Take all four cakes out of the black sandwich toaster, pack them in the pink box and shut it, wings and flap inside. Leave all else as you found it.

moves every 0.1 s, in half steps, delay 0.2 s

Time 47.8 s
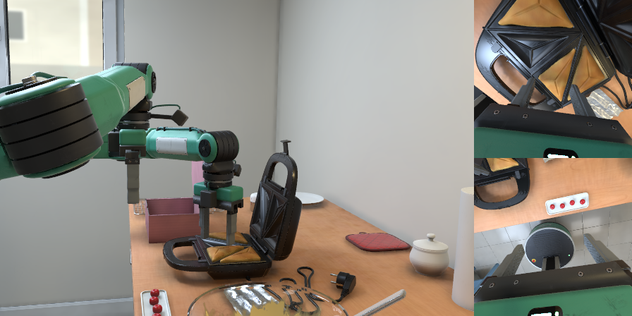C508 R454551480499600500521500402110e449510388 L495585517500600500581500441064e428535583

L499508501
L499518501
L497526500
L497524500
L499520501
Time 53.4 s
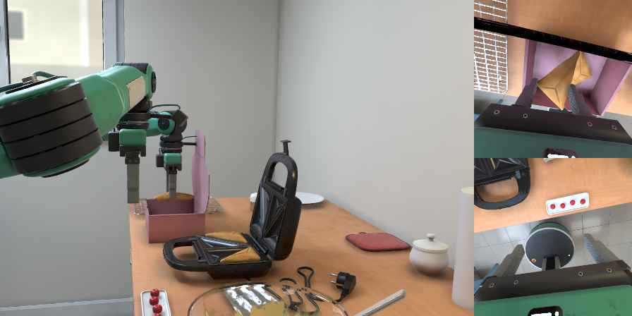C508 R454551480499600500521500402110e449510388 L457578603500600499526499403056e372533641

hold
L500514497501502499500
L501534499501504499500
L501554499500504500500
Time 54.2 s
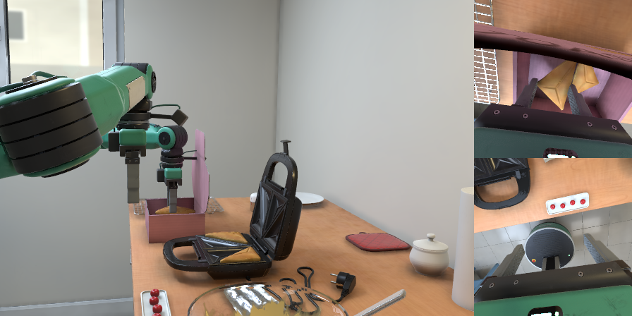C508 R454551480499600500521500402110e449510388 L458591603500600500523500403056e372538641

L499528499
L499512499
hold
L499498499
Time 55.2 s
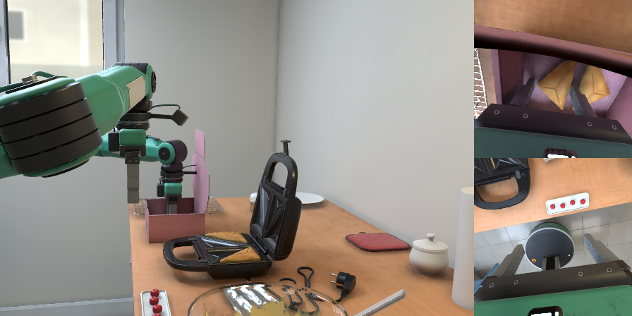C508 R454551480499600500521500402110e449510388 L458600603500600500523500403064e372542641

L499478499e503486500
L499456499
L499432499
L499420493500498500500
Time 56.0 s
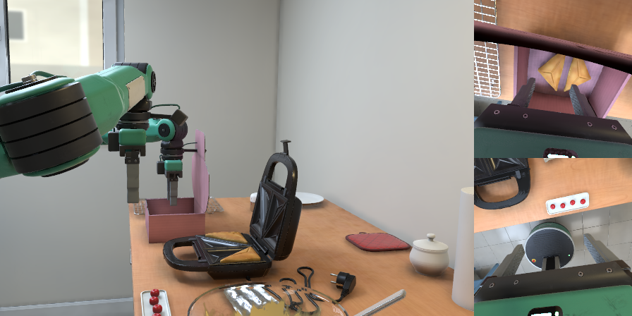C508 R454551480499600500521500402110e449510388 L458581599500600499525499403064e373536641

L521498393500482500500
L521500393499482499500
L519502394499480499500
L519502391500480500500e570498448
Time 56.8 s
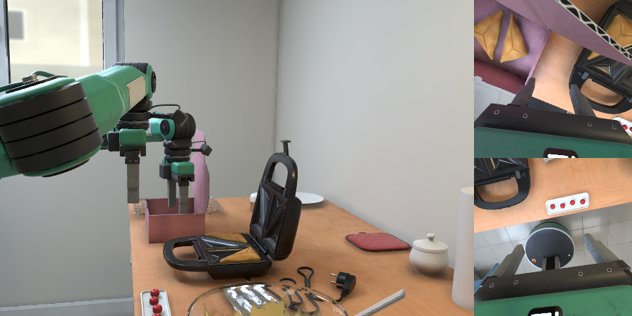C508 R454551480499600500521500402110e449509388 L468578555500600500551500414064e400533623

L564510417501480499500
L573512426500482497500
L580512433499482499500
L584510434499480499500
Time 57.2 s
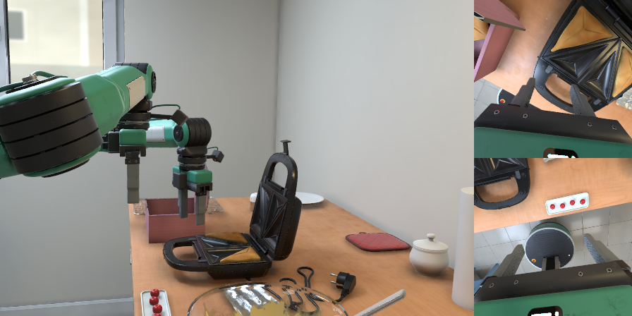C508 R454551480499600500521500402110e449509388 L480580536500600500563501423064e415533607

Re501504501 L583512436500480497500e549498396
L581512437500482497500e543494393
L575510443500484497500
L567508451500486497500
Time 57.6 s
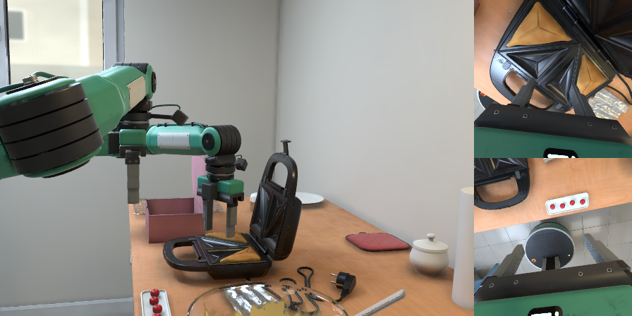C508 R454551480499600500521500402110e449510388 L497583521499600500574500433064e426534586

L553506462500488497500
L538504473500492497500
L520500489499496499500
hold
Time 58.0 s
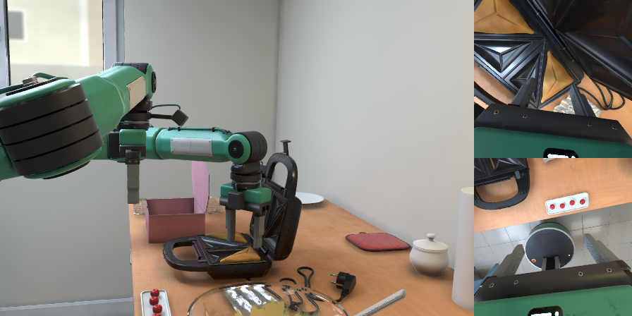C508 R455551480499600500521500402110e449510388 L511585511500600500580500441064e432533564

hold
L497498503501500499500
L499500501
L499508501
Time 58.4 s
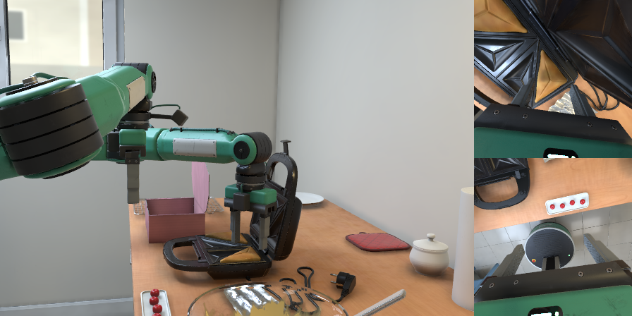C508 R454551480499600500521500402110e449510388 L513585510500600500581500442064e433533560

L497518503
L497524503
L497524503
L497520500
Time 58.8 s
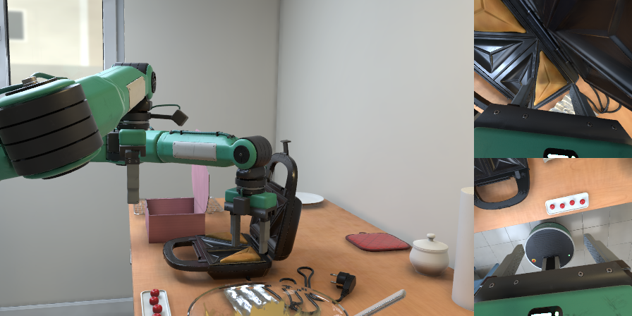C508 R454551480499600500521501402110e449510388 L513588510500600500581500442064e433535560

L497514500
L497506500
hold
L497500503
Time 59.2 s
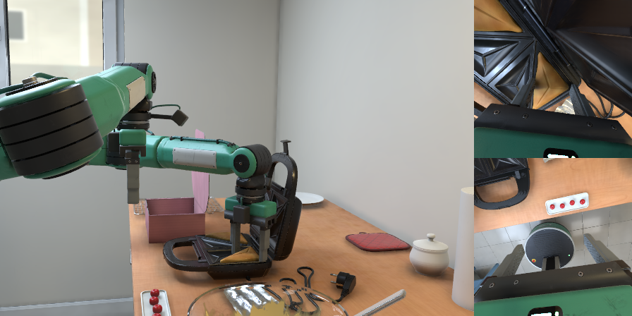C508 R454551480499600500521501402110e449510388 L513592510500600500581500442064e433537559

hold
L497500503500500500497
L496500501500500500496
hold
L497500503500500500497
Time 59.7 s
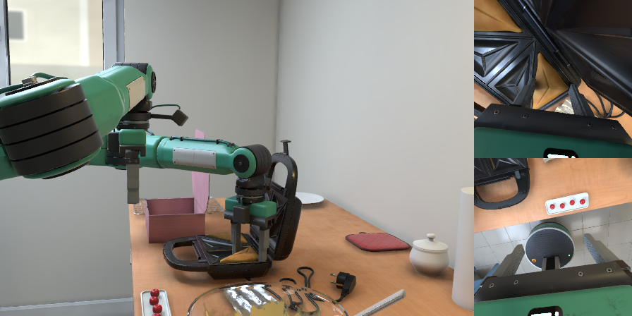C508 R454551480499600500521501402110e449510388 L513592510501600500581500442060e433537560

hold
L499500501500500500497
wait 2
L499500501500500500496
L499500501500500500508
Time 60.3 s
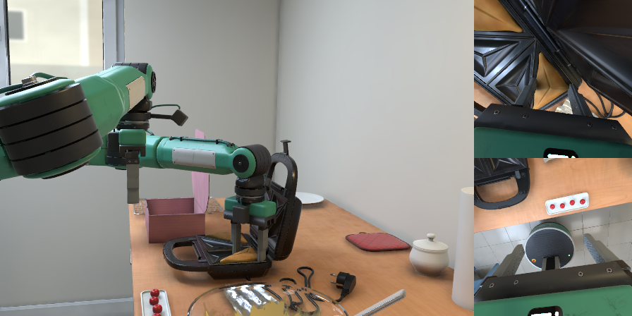C508 R454551480499600500521500402110e449510388 L513592510500600500581500442057e433537560

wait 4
L499488501
L497474503
L491454506500502500500
L482444513500504500500
L459454532500510500500e492478561
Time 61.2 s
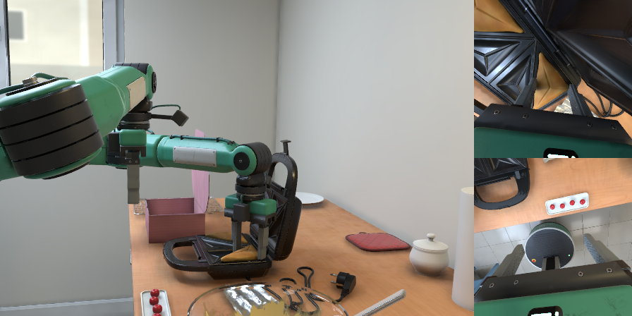C508 R455551480499600500521501402110e449510388 L513590510500600500581500442057e433536560

L436470549500516500500e479484596
L420484562499522501500
L413492566499524501500
L412492567500522503500
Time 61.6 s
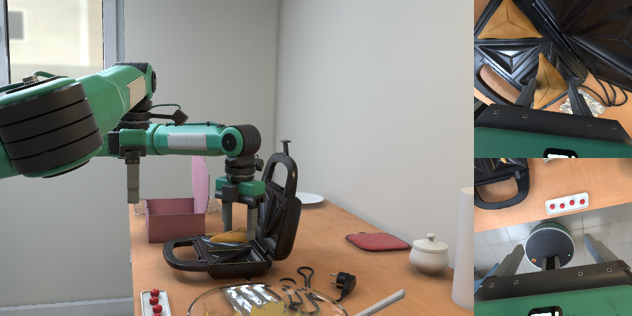C508 R454551480499600500521501402110e449509388 L505581516501600500577499436057e430531574

L410492569500522503500
L413494569500524503500
L416494571501524501500e446500587
L423494579501524501500e440498584
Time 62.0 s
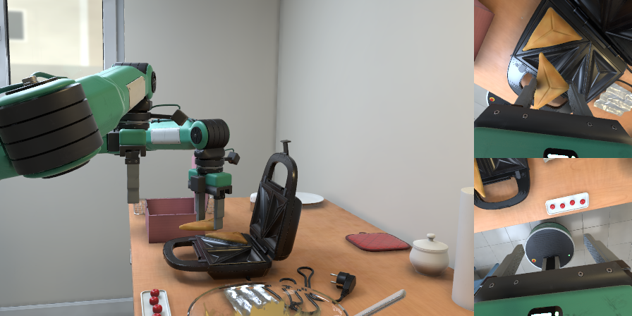C508 R454551480499600500521501402110e449510387 L487579530501600500565499424057e421533597

L433494586499524501500e436500580
L448496596499526501500
L462498604501526501500
L474500604501524501500
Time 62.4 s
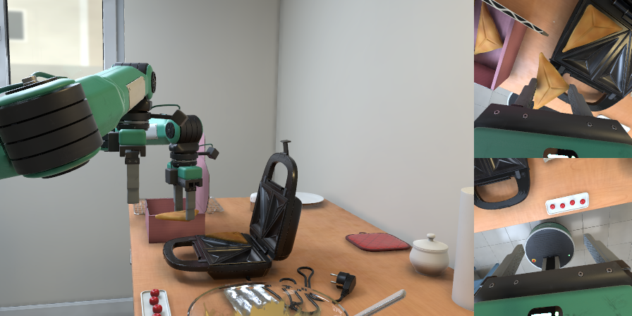C508 R454551480499600500521500402110e449510388 L471578547501600500550499413057e408533616

L479498602501522501500
L482498590501518501500
L485498579500516500500e456496532
L490498561500514500500
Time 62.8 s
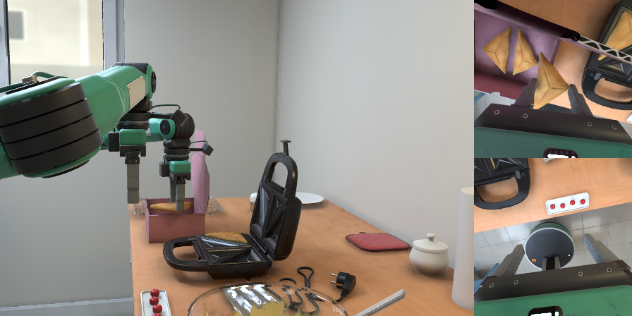C508 R454551480499600500521500402110e449510388 L465578569500600500534500406057e394534629

L491498545500510500500
L494498523
hold
L499498499
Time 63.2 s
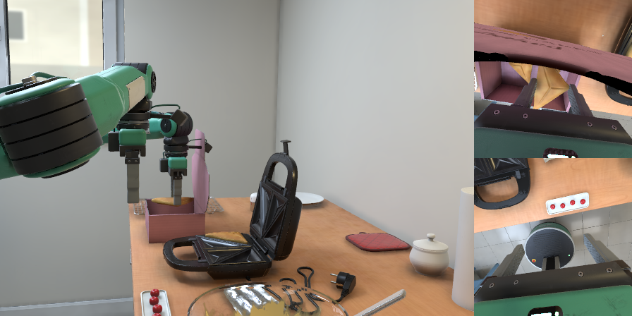C508 R454551480499600500521500402110e449510388 L463578582500600500524499403057e385534634

hold
L499502499
L501518499
L503538500
L504556501
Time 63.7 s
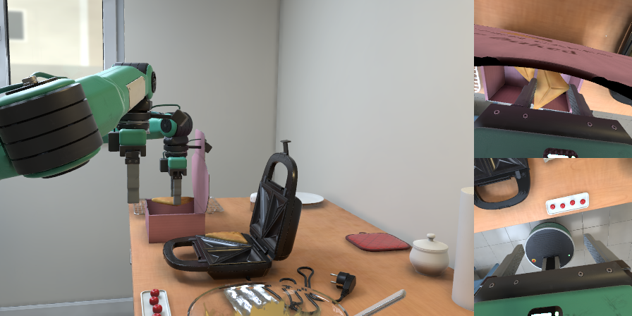C508 R454551480499600500521500402110e449510388 L463578584500600500523500403057e385534635

L503564500
L500554500
L499536499
L499516499
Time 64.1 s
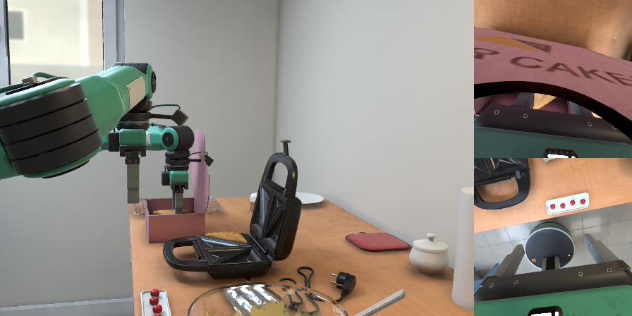C508 R454551480499600500521500402110e449510388 L464590584500600500524500403057e385539634

hold
hold
hold
L499498499500502500510
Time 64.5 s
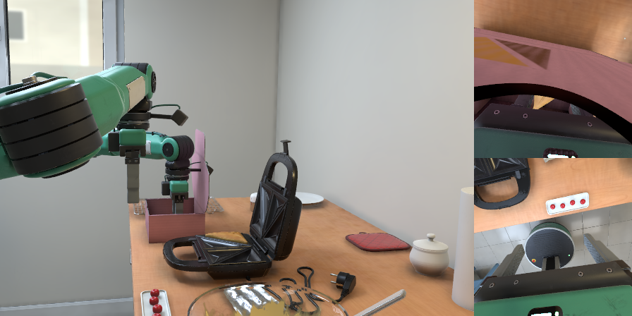C508 R454551480499600500521500402110e449510388 L464595584500600500524500403057e385541634

L499498499500502500507
hold
hold
L499486499
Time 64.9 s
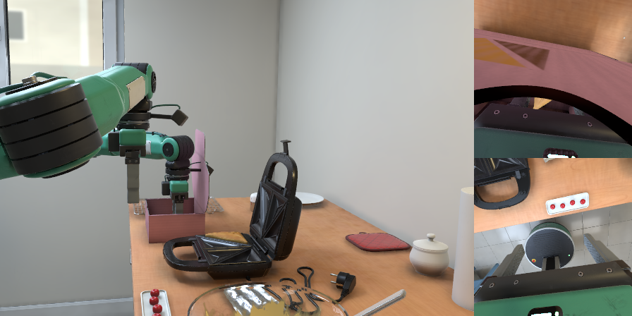C508 R454551480499600500521500402110e449510388 L464595584500600500523500403064e385541634

L499466499e504482499
L499442493
L500422483500504500500
L505428456500510500500
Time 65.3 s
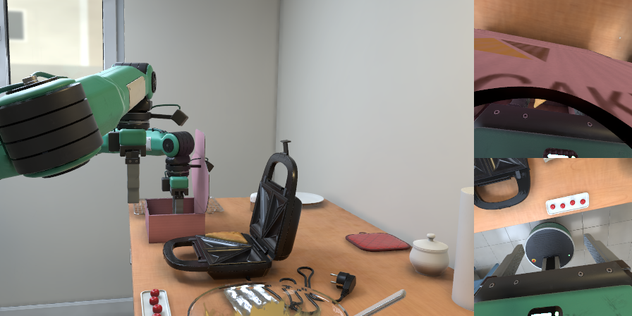C508 R454551480499600500521500402110e449510388 L464592584500600500523500403064e385539634

L511450422500518500500
L514474397501526501500e567486454
L516492388500528500500e570492445
L519500388500528500500e568498441
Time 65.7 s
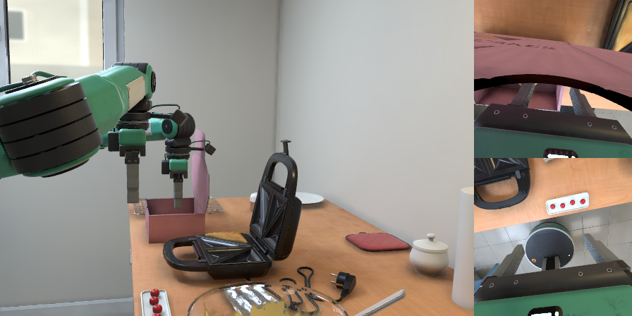C508 R454551480499600500521500402110e449510388 L466578572500600499513499401064e391534631

L522502388500530500500
L538502398500532500500
L563504416500532500500
L585506447499532499500
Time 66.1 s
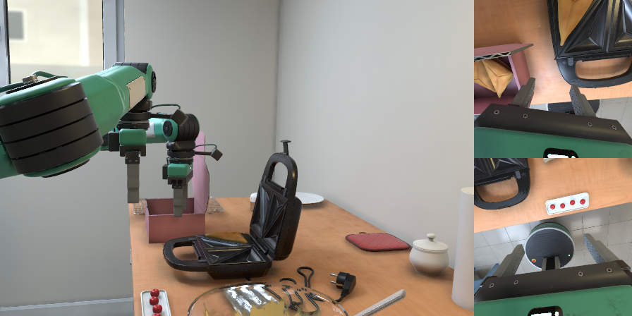C508 R454551480499600500521500402110e449510388 L470578549500600500491500400064e405533618

L599510481499532499500
L597516513499528499500e539498442
L586522533501526499500
L569522539500522497500
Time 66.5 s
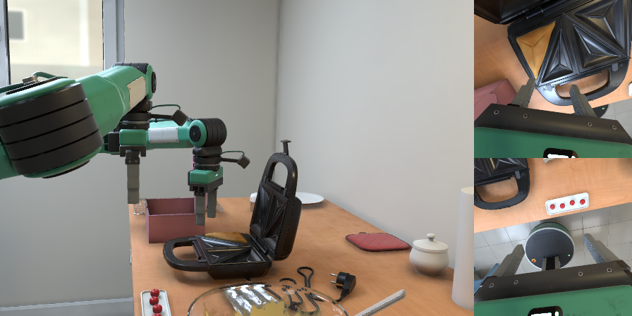C508 R455551480499600500521500402110e449510388 L489580539499600500468499405064e418534602

L549520536500516497500
L529512527501510499500
L510504513
hold
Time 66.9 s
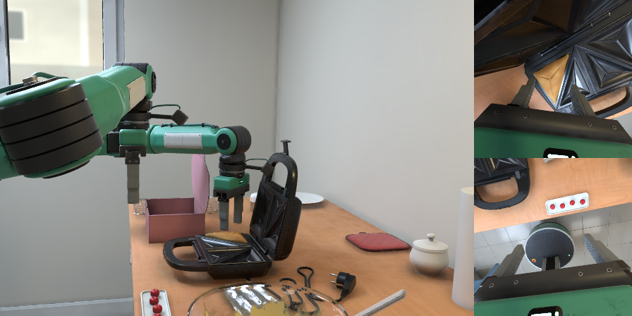C508 R455551480499600500521500402110e449510388 L503585546500600500454500411064e422534595

hold
hold
L499498501
hold
L497498503
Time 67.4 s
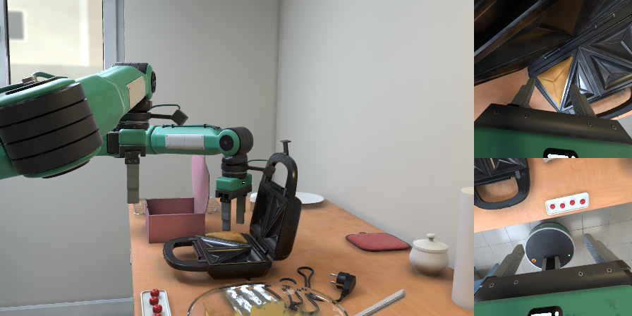C508 R454551480499600500521500402110e449510388 L504585547500600500453500412064e423535594

L497498503
hold
hold
L500508500
L500518500
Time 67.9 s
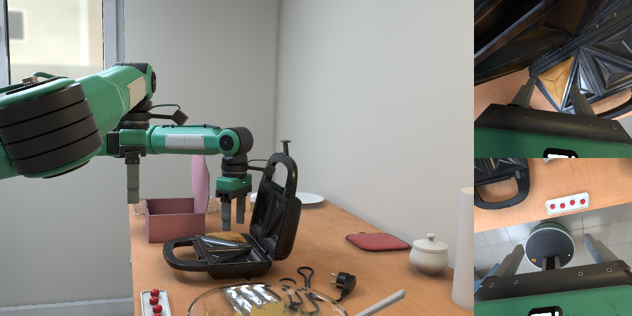C508 R454551480499600500521500402110e449510388 L504585547500600500453500411064e423535594

L499526501
L499524501
L499520501
L497514500
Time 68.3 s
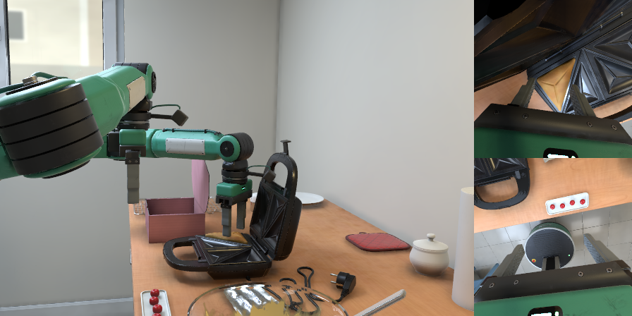C508 R454551480499600500521500402110e449510388 L504590547500600500453500412064e423537594

L497506500
hold
hold
L497502500500500500497
hold
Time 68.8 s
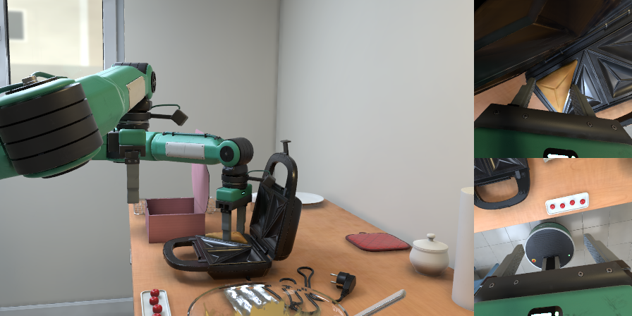C508 R454551480499600500521500402110e449510388 L504592547500600500453500411064e423538594

L499500501500500500497
hold
L499500501500500500497
hold
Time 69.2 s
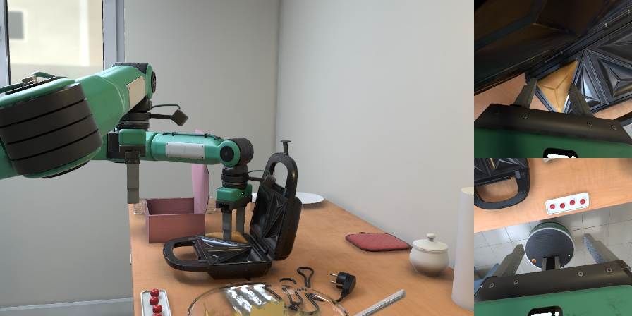C508 R454551480499600500521500402110e449510388 L504592547500600500453500412059e423538594

L497500500
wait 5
L497488500
L496472499
L492452494500498500500
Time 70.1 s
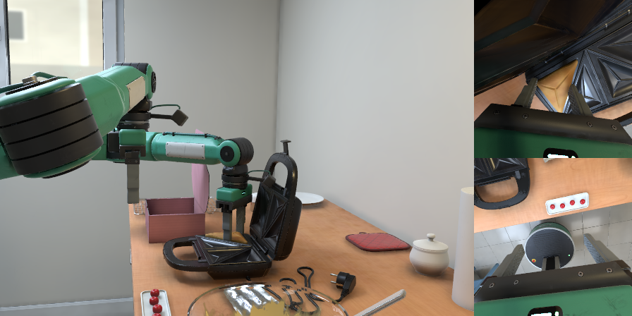C508 R454551480499600500521500402110e449510388 L504592547500600500453500411057e423538594

L480444489500496500500e499470504
L458450471501490499500
L431466458501482499500
L408480464500478500500
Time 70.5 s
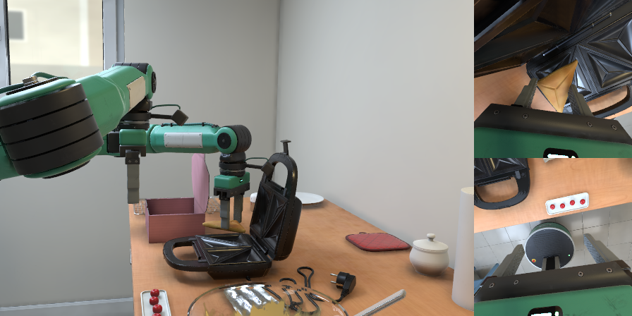C508 R454551480499600500521500402110e449510388 L501583546500600500456500410057e422534595

L395486482499476501500e467504555
L397492512499476501500e456502566
L404494539500474500500e446502573
L423496570500474500500e440504576
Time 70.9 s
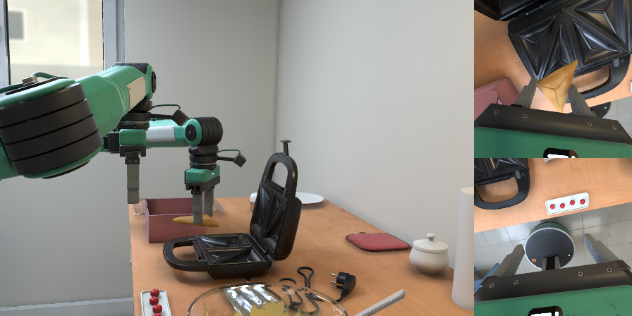C508 R454551480499600500521501402110e449510388 L482579540500600500471500404057e417533604

L446496593499474501500e434504573
L462498604499476501500
L472500609499478501500
L477498607500478500500
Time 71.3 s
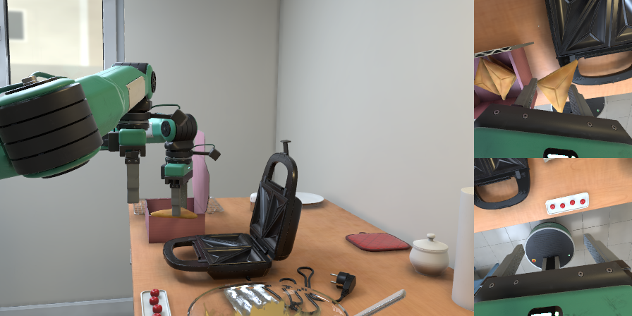C508 R454551480499600500521500402110e449510388 L468578556501600500489500401057e404533620

L477498607501478501500
L477498607501478501500e437498542
L477500604500478500500e440496536
L479498593500480500500e446496531
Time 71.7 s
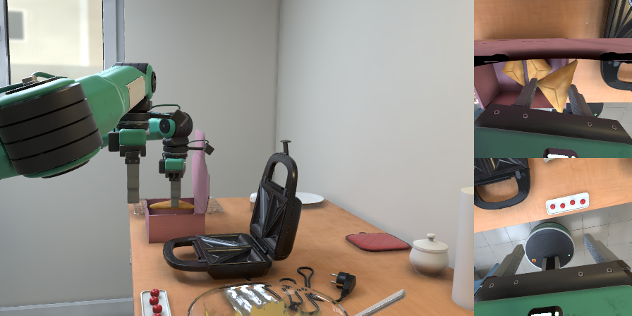C508 R454551480499600500521500402110e449510388 L463578579500600500506500400057e389534632

L482498579500482500500
L485498562500486500500
L488498545500490500500
L493496524
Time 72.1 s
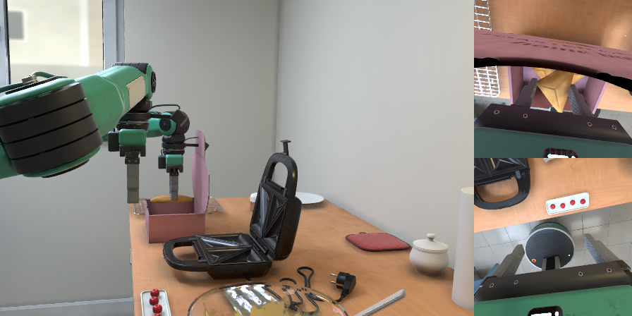C508 R454551480499600500521500402110e449510388 L459578598500600499520499402057e376533639

hold
L499498499503500500500
hold
hold
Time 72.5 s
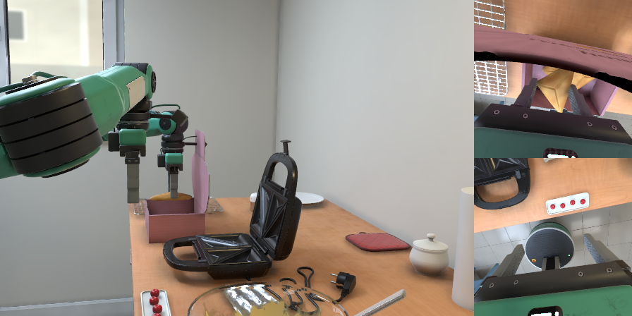C508 R454551480499600500521500402110e449510388 L458578603500600499523499403057e373534641

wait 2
L500498497
hold
L499498496
hold
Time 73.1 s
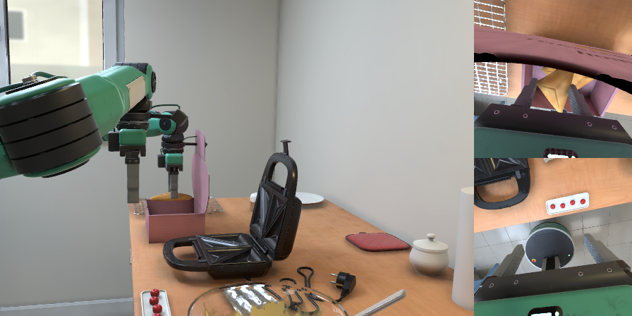C508 R454551480499600500521500402110e449510388 L458578603500600500523500403057e373534641

hold
L499496499
L500508500
L503528500
L503550500
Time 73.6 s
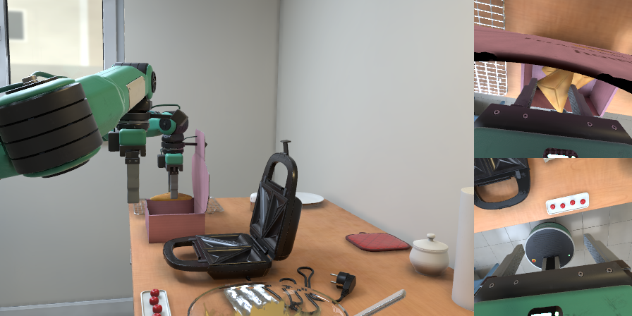C508 R454551480499600500521500402110e449510388 L458578603500600500523500403057e373534641

L503562500
L500558500
L499544499
L497526497
